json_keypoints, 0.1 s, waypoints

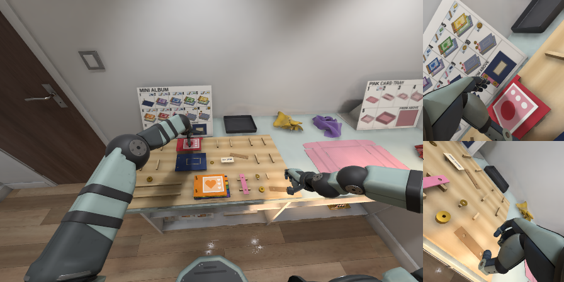R 411 -348 59, 0 1 -100, 99 -11 -1, 20, tips 13 17 91, 14 62 91, 5 37 62, -8 34 56. L 709 79 68, 1 1 -100, -100 -1 -1, 81, tips 12 23 96, 18 -101 97, 4 -102 98, -11 -102 94. Base. Camera 136 -7 614, 70 -4 -71, -6 -100 0
{"right": {"points": [411.7, -348.7, 178.9, 391.2, -345.3, 59.1, 431.1, -349.7, 58.8], "thumb": [13.4, 16.6, 90.5], "index": [13.8, 62.1, 91.2], "middle": [5.4, 36.6, 62.5], "ring": [-8.0, 33.8, 55.9]}, "left": {"points": [707.7, 78.0, 188.3, 659.0, 78.4, 67.7, 759.6, 79.5, 69.0], "thumb": [12.5, 23.0, 96.2], "index": [18.2, -101.2, 96.9], "middle": [3.5, -102.3, 98.2], "ring": [-10.7, -102.1, 94.5]}, "base": [0.0, 0.0, 0.000]}

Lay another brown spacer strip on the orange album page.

{"right": {"points": [411.3, -354.4, 178.9, 390.6, -351.2, 59.0, 431.0, -355.8, 58.8], "thumb": [13.3, 16.8, 90.5], "index": [13.7, 61.8, 91.1], "middle": [4.9, 36.5, 62.2], "ring": [-8.8, 33.8, 55.5]}, "left": {"points": [707.4, 77.6, 188.5, 658.8, 77.9, 67.8, 759.4, 79.0, 69.2], "thumb": [12.5, 23.0, 95.9], "middle": [3.6, -101.1, 98.1], "ring": [-10.7, -102.8, 94.7]}, "base": [0.7, -0.7, 0.001]}
